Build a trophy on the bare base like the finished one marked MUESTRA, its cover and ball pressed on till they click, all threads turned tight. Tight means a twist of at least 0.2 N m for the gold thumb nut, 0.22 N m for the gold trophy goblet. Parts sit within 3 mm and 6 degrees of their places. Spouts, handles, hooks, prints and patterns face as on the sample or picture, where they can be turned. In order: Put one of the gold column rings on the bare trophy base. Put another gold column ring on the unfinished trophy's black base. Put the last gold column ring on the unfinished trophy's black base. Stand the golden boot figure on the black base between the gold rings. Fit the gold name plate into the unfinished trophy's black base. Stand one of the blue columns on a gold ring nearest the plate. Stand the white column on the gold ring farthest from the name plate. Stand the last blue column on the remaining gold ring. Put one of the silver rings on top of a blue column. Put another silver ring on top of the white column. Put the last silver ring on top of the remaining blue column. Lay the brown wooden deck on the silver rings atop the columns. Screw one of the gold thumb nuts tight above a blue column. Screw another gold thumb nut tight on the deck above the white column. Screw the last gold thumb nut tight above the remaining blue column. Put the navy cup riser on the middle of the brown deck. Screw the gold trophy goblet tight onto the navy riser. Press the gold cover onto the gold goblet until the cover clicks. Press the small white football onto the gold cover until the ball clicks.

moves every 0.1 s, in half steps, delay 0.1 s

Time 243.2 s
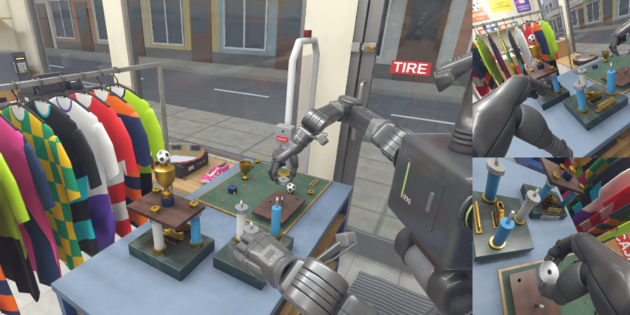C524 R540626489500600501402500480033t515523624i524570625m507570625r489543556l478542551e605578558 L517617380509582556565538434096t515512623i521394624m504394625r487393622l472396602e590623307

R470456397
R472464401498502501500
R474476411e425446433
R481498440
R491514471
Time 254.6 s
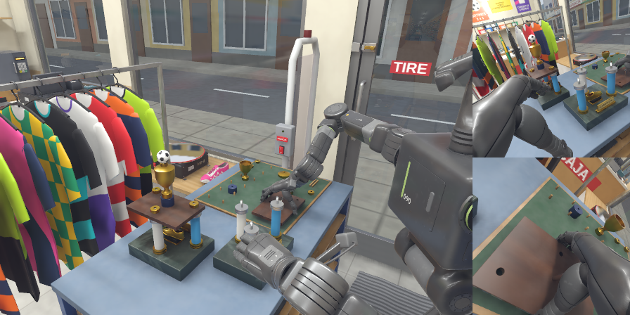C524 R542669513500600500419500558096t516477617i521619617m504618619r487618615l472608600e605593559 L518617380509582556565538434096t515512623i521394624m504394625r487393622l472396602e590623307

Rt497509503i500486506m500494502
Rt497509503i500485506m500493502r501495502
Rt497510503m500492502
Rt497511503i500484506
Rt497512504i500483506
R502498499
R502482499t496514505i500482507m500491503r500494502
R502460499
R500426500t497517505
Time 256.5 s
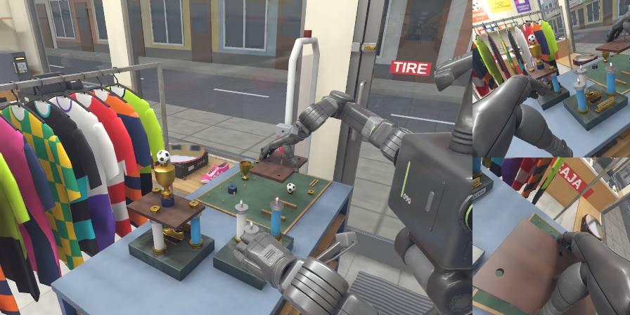C524 R536619501500600500419500558096t515477617i521618617m504617619r488617615l472608600e595574553 L518617380509582556565538434096t515512623i521394624m504394625r487393622l472396602e590623307

R446496388e396454418
R446504388i500483506r500492503e402466411
R447504390e410472405
R449504389500498500500
R450502393
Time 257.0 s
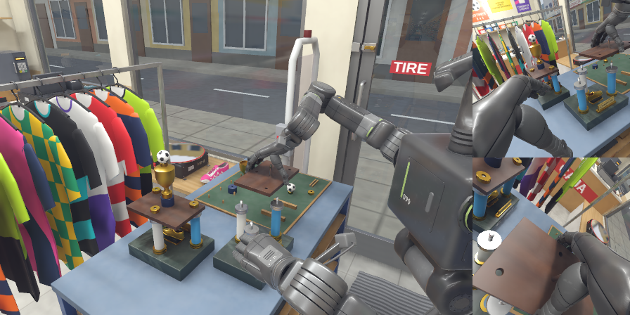C524 R523620474501600500418500557096t516476617i521617618m504617620r487616616l472608600e571565530 L517617380509582556565538434096t515512623i521394624m504394625r487393622l472396602e590623307

R452504397499498503500t496515504r501492503
R454506405
R467510429e464500431
R481512458
R492508484
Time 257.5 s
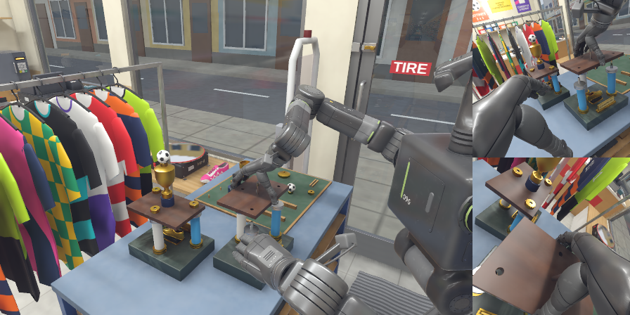C524 R512622452500600500418500557096t516477617i521618617m504617619r488616616l472608600e560565511 L517617380509582556565538434096t515512623i521394624m504394625r487393622l472396602e590623307

R499502498t495514504m501492501r501491503
hold
hold
hold
Rt494513504i500482506m500492502
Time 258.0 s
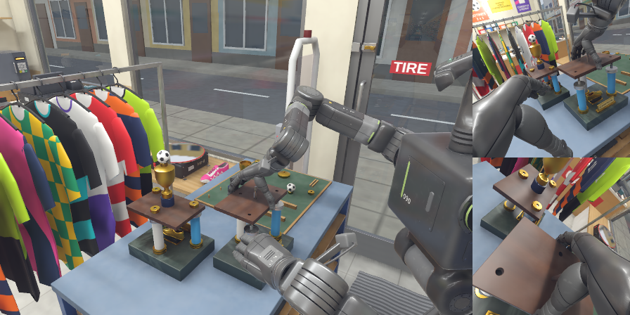C524 R511623450500600500418500557096t516477617i521618617m504617619r488616616l472608600e559566510 L517617380509582556565538434096t515512623i521394624m504394625r487393622l472396602e590623307

hold
R504496505
hold
hold
hold
R503506503499498498500
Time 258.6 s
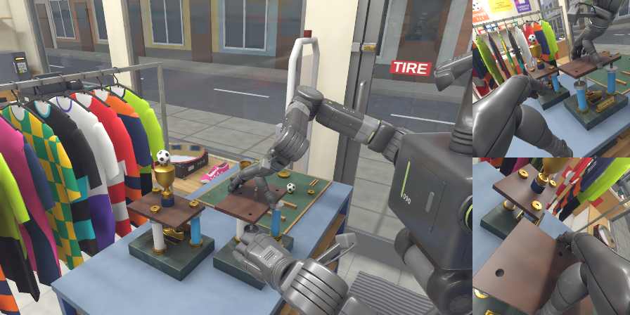C524 R512623451500600500417500556096t515476617i521617618m504617619r488616616l472608600e560566511 L517617380509582556565538434096t515512623i521394624m504394625r487393622l472396602e590623307

R506514504
R508518503
R505514502t497513504
R503512503
R501508502
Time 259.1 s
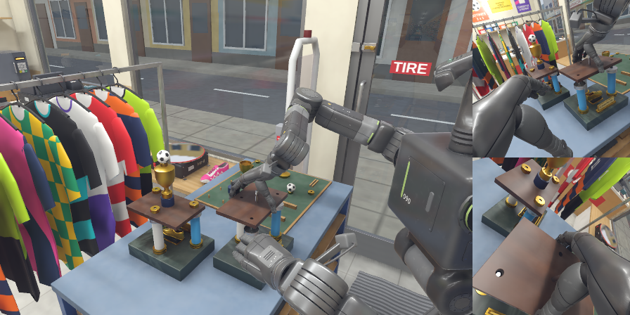C524 R512627451501600500417501556096t515476617i521617618m504617619r488616616l472608600e559568511 L517617380509582556565538434096t515512623i521394624m504394625r487393622l472396602e590623307

R501504502
R503500501
R503498503
hold
hold
R503500501
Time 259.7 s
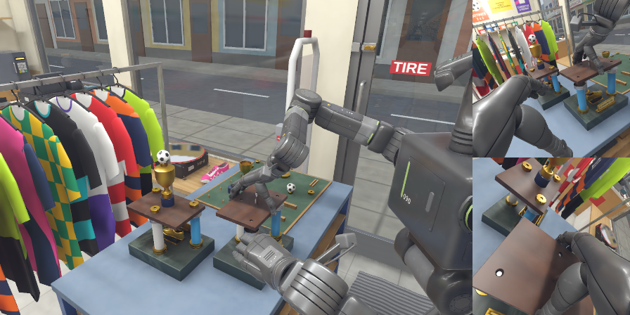C524 R512628451501600500417501556096t515476617i521617618m504617619r488616616l472608600e559568511 L517617380509582556565538434096t515512623i521394624m504394625r487393622l472396602e590623307

R503502501t497513504i499482506r500490504
R503504503500498500500
R504502505500496500500
R501500502500500500500
R499498498498506501500
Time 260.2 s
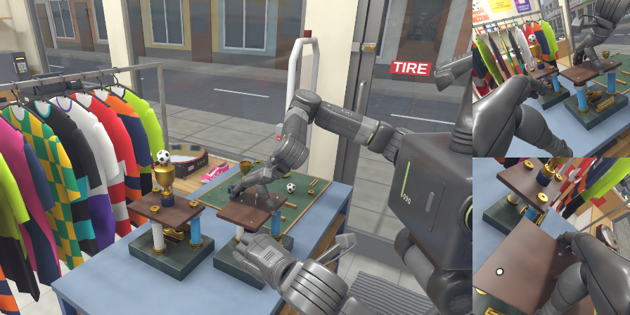C524 R512629451501600500416501555096t516476617i521617618m504617619r488616617l472608600e559569512 L517617380509582556565538434096t515512623i521394624m504394625r487393622l472396602e590623307

R497496499500502500500
R500496504500496500500t497513504r501489504
R503498503500498500500
R507498501500506500500
R507498501500504500500
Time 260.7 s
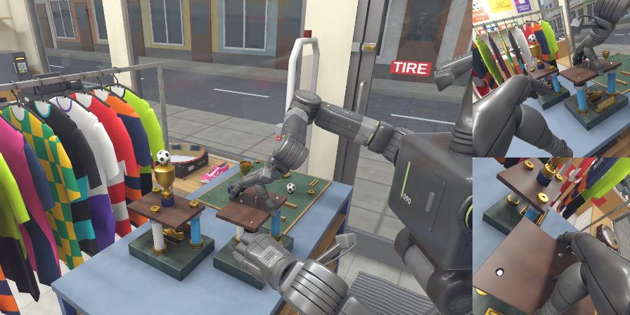C524 R512630451501600500417501556096t516476617i521617618m504617619r488616617l472608600e558569511 L517617380509582556565538434096t515512623i521394624m504394625r487393622l472396602e590623307

R504498505500500500500
hold
R503498501
hold
R500500500500500500500
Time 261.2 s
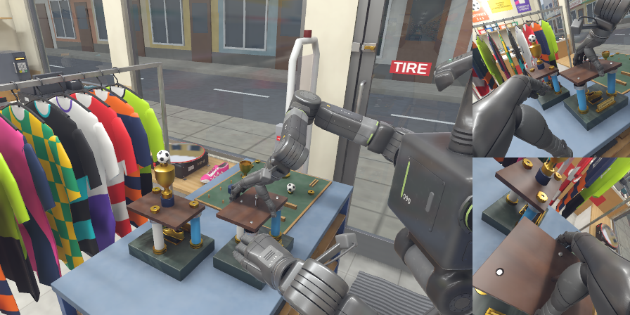C524 R512630451501600500417501556096t516476617i521617618m504617619r488616617l472608600e558570511 L517617380509582556565538434096t515512623i521394624m504394625r487393622l472396602e590623307

R503502501
R503504501
hold
hold
hold
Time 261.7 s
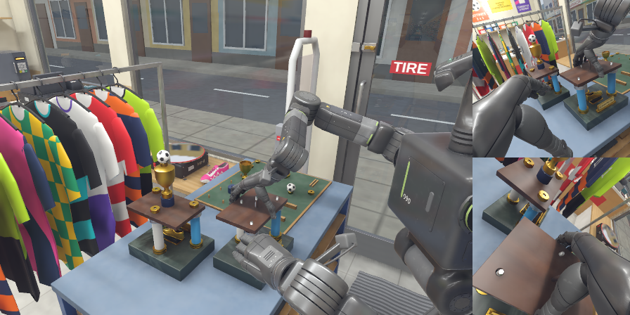C524 R512631451501600500417501556096t516476617i521617618m504617619r488616617l472608600e558570511 L517617380509582556565538434096t515512623i521394624m504394625r487393622l472396602e590623307

R503500501
R503504503501498502500
R503504503m500491503r501488504
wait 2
R501498502t501510504i500486505m500494501r501491503
Rt499503501i500496502m500498500r500497501
Rt499500500i500501500m500501500r500501500
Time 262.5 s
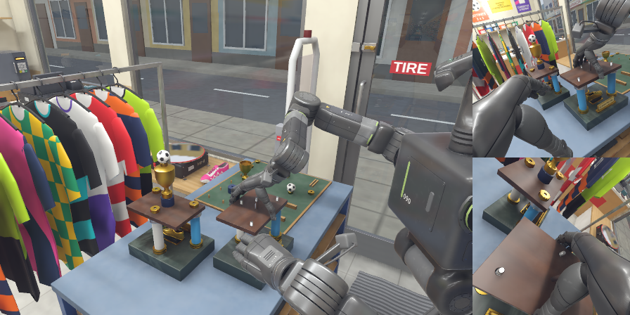C524 R512632451500600500416500555096t517476617i521617617m504617619r488616617l472608600e558571511 L517617380509582556565538434096t515512623i521394624m504394625r487393622l472396602e590623307

R503498501t499499499i500501499m500501499r500502499l500502499
Rt500498499i500501499m500501499r500501499l500502498
Rt500497498i500501498m500502498r500502498l500503498
Rt500494496i500505496m500506495r500506495l500507495
R503496503t498493494i500507494m500508494r500508493l499511490
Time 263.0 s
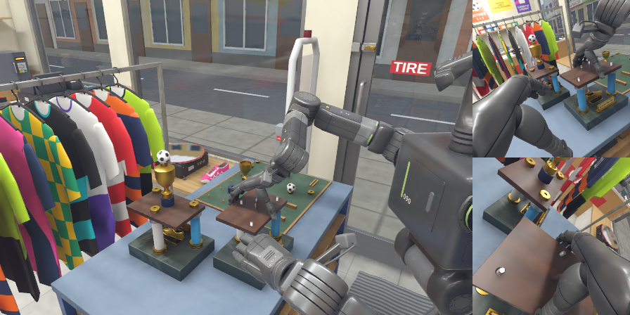C524 R512632451500600500416500555096t517471614i521621614m504621616r488621614l471612597e558571511 L517617380509582556565538434096t515512623i521394624m504394625r487393622l472396602e590623307

R503484503t498496495i500505496r500507494e504488498
R501468502m500502498e507480501
R501460502t500501500r500501499l499504495e508476498
R503462501
R503476501
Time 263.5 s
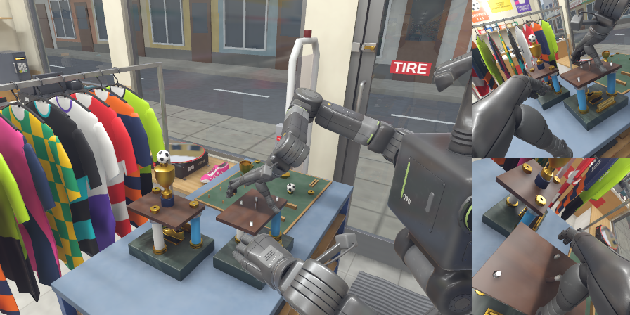C524 R512626451500600500416500555096t516467610i521626610m504626612r487627608l471619590e559567511 L517617380509582556565538434096t515512623i521394624m504394625r487393622l472396602e590623307

R503488501
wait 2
R502498504
Rt500502502i501497503m500499501r500498501
Rt500507507i502491508m501495505r500476508l500495505
Rt501513510i502484511m502488509r500436499l503461516
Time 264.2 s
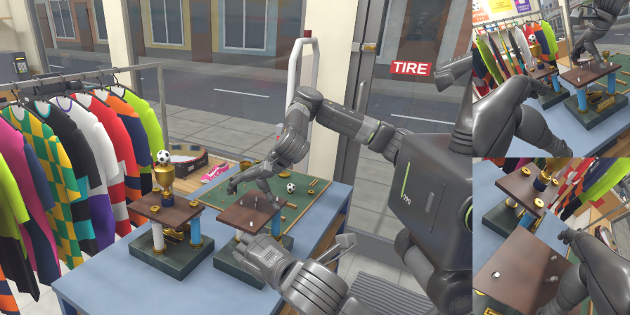C524 R512625451500600500416500555096t516470613i522623614m504625614r488619612l471618591e560566511 L517617380509582556565538434096t515512623i521394624m504394625r487393622l472396602e590623307

Rt502516509i502484510m502483511r502424472l507428499
Rt500513506i501489506m501486508r503446455l507431465
Rt499508503r502479466l503465457
Rt498503501r501495482l501494474
Rr500499492l501500491
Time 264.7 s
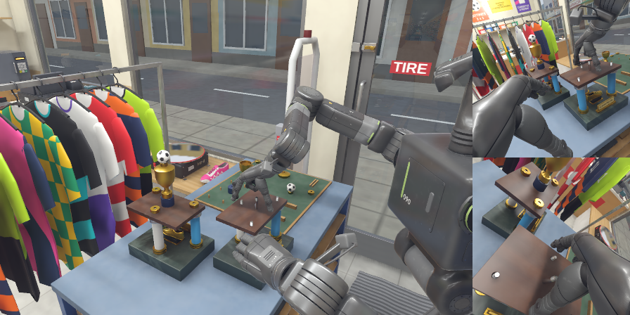C524 R512625451500600500416500555096t515488623i524607624m506607625r490540571l478539564e560566511 L517617380509582556565538434096t515512623i521394624m504394625r487393622l472396602e590623307

R503494501t500507501i500497501m500497500l501500496
R503480501t500513501i500491501m500491500
R502466508t500516501i500489501m500488500
R504468538t500513500i500488500m500488500
R506482574500502500500t500513500i500488500m500488500
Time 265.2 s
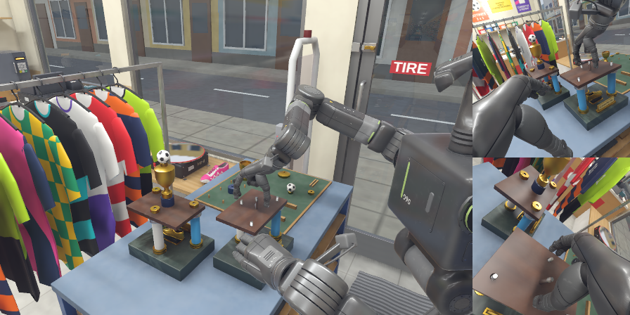C524 R512620453500600500416500555074t515505624i524594625m506594625r490540566l479539560e561565513 L517617380509582556565538434096t515512623i521394624m504394625r487393622l472396602e590623307

R508500604t500514500i500488500m500488500
R507512616500502500500t500508500i500488500m500488500e549514587
R509520619500504500500t500504500i500488500m500488500e556518587
R508520617t500502500i500495500m500495500e559526585
R508520617t500502500i500496500m500495500e564532581
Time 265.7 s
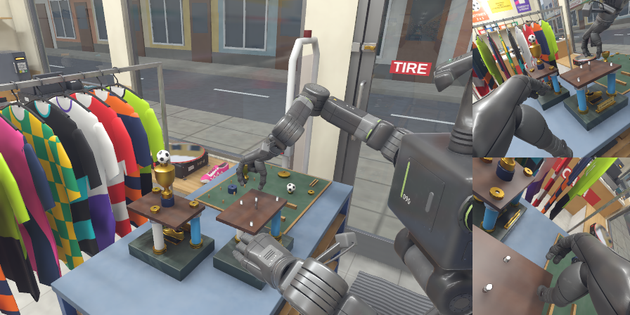C524 R514623480500600500418500557044t515517624i524575626m506576625r490540566l479539560e573569534 L517617380509582556565538434096t515512623i521394624m504394625r487393622l472396602e590623307

R507520616500502500500t500503500e568530575
R508520617500504500500t500502500m500498500e569534567
R508520617t501510499i500494499m500495499r500500498l500500498e570534560
R508522617500504500500t500502500i500498500m500499500r500500499l500499500e572534555
R508520617t500499500i500501500r500500501e570534547
